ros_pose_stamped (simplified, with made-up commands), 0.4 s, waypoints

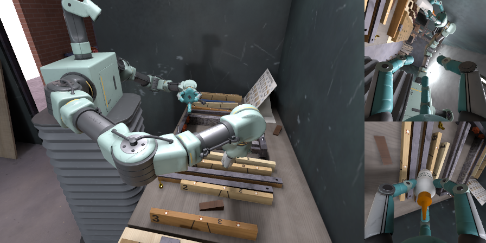R 576 -216 212, -1 53 -84, 48 74 47, 38, tips 0 -28 146, 23 13 146, -23 12 146. L 430 107 271, -1 -100 1, 87 0 50, 56, tips 0 36 147, 31 -18 147, -31 -18 147. Base. Camera 436 -794 663, -4 88 -48, 100 3 -3
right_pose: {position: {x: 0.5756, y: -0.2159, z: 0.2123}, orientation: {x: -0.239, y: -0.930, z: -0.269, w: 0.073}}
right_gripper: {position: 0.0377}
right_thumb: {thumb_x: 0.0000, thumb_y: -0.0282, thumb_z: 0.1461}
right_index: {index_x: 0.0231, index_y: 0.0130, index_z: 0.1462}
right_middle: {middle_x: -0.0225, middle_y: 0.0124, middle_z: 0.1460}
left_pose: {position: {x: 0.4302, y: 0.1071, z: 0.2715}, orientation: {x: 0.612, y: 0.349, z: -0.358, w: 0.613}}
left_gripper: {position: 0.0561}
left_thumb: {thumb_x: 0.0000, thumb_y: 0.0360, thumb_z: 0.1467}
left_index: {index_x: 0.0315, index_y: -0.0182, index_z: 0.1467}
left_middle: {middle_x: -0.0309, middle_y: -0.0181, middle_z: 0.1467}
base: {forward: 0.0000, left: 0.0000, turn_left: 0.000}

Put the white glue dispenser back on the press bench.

right_pose: {position: {x: 0.6239, y: -0.2819, z: 0.1278}, orientation: {x: -0.243, y: -0.969, z: -0.046, w: 0.015}}
right_gripper: {position: 0.0231}
right_thumb: {thumb_x: 0.0000, thumb_y: -0.0119, thumb_z: 0.1400}
right_index: {index_x: 0.0041, index_y: 0.0006, index_z: 0.1371}
right_middle: {middle_x: -0.0044, middle_y: 0.0008, middle_z: 0.1370}
left_pose: {position: {x: 0.4305, y: 0.1070, z: 0.2715}, orientation: {x: 0.613, y: 0.352, z: -0.358, w: 0.610}}
left_gripper: {position: 0.0564}
left_thumb: {thumb_x: 0.0000, thumb_y: 0.0361, thumb_z: 0.1467}
left_index: {index_x: 0.0323, index_y: -0.0184, index_z: 0.1467}
left_middle: {middle_x: -0.0317, middle_y: -0.0184, middle_z: 0.1466}
base: {forward: 0.0002, left: -0.0002, turn_left: 0.000}
